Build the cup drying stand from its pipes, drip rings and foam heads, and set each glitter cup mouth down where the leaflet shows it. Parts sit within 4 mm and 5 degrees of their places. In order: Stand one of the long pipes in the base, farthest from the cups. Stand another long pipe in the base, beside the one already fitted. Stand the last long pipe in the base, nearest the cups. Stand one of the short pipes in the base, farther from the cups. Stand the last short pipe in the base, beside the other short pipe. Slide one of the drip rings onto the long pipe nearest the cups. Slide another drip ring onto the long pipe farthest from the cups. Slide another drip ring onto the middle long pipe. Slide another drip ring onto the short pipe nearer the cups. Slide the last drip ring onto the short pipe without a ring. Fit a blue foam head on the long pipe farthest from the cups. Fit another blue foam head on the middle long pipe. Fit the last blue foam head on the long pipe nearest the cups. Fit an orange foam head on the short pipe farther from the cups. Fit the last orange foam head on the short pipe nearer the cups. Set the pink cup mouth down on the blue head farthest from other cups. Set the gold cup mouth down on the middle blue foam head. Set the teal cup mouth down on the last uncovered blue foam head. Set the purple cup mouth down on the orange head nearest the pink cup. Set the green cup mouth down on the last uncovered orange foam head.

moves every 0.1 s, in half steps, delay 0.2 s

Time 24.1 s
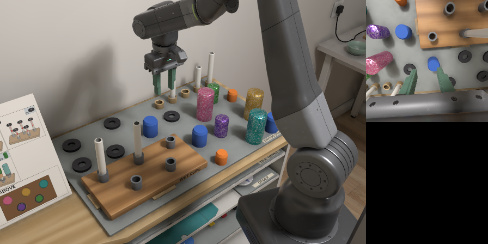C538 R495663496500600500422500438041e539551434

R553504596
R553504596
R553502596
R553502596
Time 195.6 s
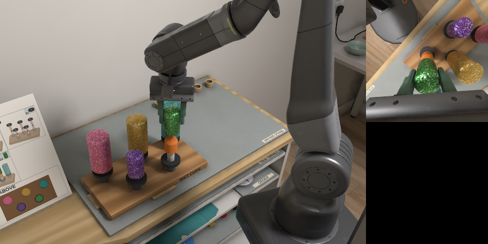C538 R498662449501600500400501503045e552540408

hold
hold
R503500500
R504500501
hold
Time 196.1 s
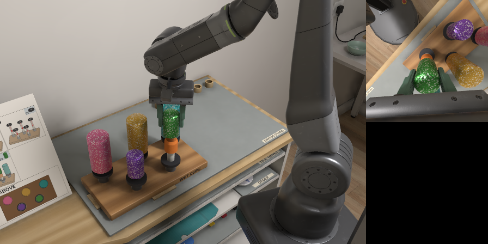C538 R498662449500600500400500503045e552540408

hold
hold
R501512498
R503526500
R503530500
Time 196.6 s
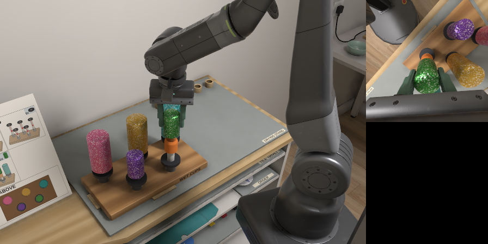C538 R498663449500600500400500503045e551540409

R503526500
R501530498
R501540498
R502550501
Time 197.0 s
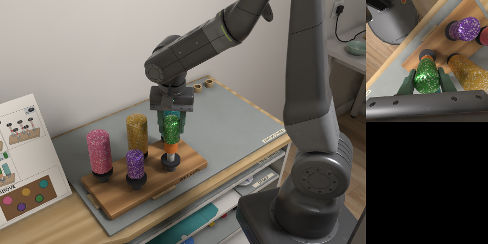C538 R498669449500600500400500503045e546542411

R502556501
R503546500
R501532498
R503514500
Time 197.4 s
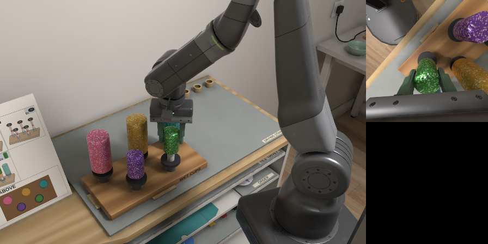C538 R498680449501600500400501503045e538546414

hold
R503500500
hold
R503500500500500500515
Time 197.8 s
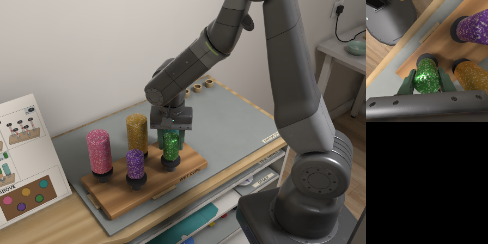C538 R498683449500600500400500503045e536547415

hold
hold
hold
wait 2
R501496498
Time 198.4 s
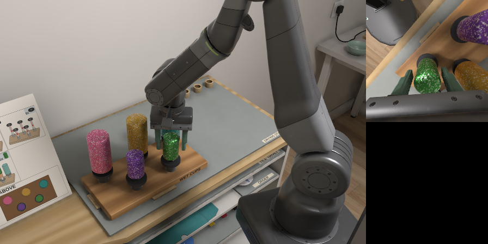C538 R498683449500600500400500503060e536547415

R501482498
R503462500
R505438497
R509420492
R519416477
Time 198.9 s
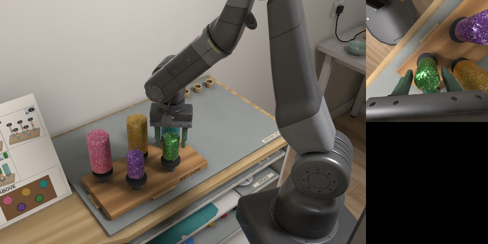C538 R498678449500600500400500503060e542544412

R532424461
R540434452
R540444452
R533458460
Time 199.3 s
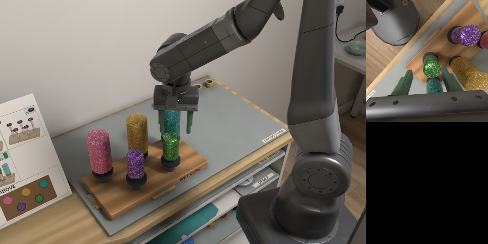C538 R503661443500600500400500503060e560538403

R524470471
R511484486
hold
hold
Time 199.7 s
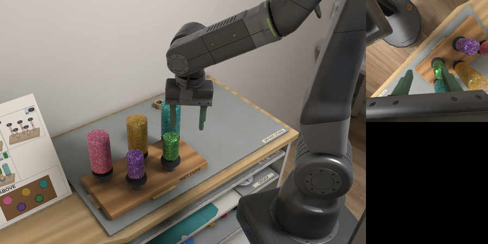C538 R509653435500600500400500503060e571536399

R502500501
hold
hold
hold
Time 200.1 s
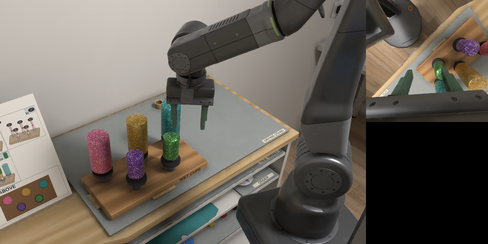C538 R509653435500600500400500503060e571536399

hold
hold
hold
hold
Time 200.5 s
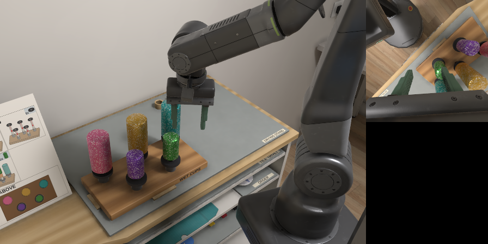C538 R509653435500600500400500503060e571536399

hold
hold
hold
hold
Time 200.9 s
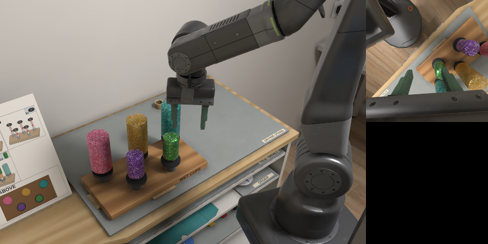C538 R509653435500600500400500503060e571536399

done
